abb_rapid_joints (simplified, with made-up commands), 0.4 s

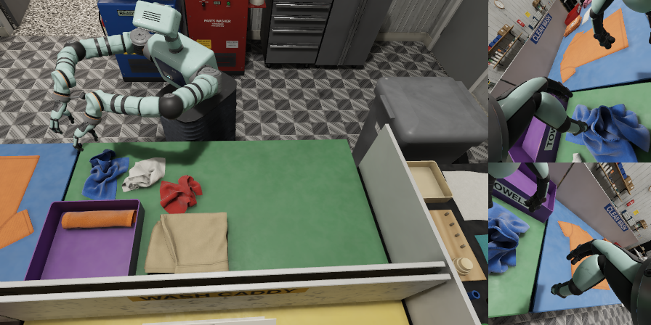R joints 95 53 -59 92 91 -89 74, 640 -114 986, 3 1 -100, 98 22 3, 54, tips 13 6 105, 18 73 105, 3 73 105. L joints 118 45 -89 87 95 -77 91, 633 32 985, 3 0 -100, -99 10 -3, 54, tips 13 -6 105, 18 -72 105, 3 -73 105. Torso joints 163. Base. Camera 854 972 1953, -48 -33 -81, -63 78 5
T_ROB_R: MoveAbsJ [94.7,53.3,-59.4,91.7,90.7,-89.1,74.0], v10, fine, tool0;
T_ROB_R: g_MoveTo 54.2;
T_ROB_R: Set_thumb [12.7,5.9,104.6];
T_ROB_R: Set_index [17.7,72.8,105.5];
T_ROB_R: Set_middle [3.2,72.7,105.3];
T_ROB_L: MoveAbsJ [117.5,44.5,-89.4,87.1,95.2,-77.2,91.1], v10, fine, tool0;
T_ROB_L: g_MoveTo 53.8;
T_ROB_L: Set_thumb [12.6,-6.1,104.8];
T_ROB_L: Set_index [18.1,-72.4,105.4];
T_ROB_L: Set_middle [3.0,-72.6,105.3];
Set_torso [162.9];
Set_base [0.0,0.0,0.0];

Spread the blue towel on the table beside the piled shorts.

T_ROB_R: MoveAbsJ [97.1,48.1,-64.6,95.6,86.3,-95.3,93.7], v150, fine, tool0;
T_ROB_R: g_MoveTo 45.9;
T_ROB_R: Set_thumb [12.7,12.5,104.6];
T_ROB_R: Set_index [17.7,68.3,105.5];
T_ROB_R: Set_middle [3.2,70.5,105.4];
T_ROB_L: MoveAbsJ [111.2,50.2,-86.3,88.9,90.9,-68.3,76.1], v100, fine, tool0;
T_ROB_L: g_MoveTo 47.2;
T_ROB_L: Set_thumb [12.7,-11.3,104.8];
T_ROB_L: Set_index [18.1,-68.7,105.4];
T_ROB_L: Set_middle [3.0,-69.6,105.3];
